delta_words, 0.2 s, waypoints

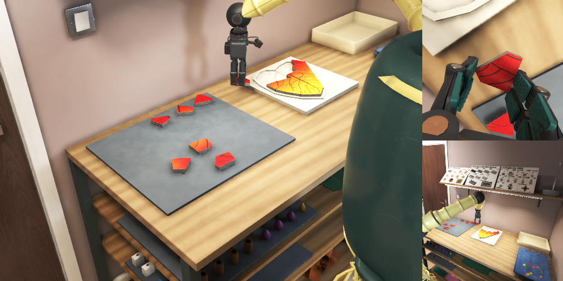R 76 770 1553, -1 100 0, -12 0 -99, 52. Base. Camera 855, -2 56 83, 100 3 0

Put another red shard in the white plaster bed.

R right 43 away 49 cw 6 close 8 B500500500
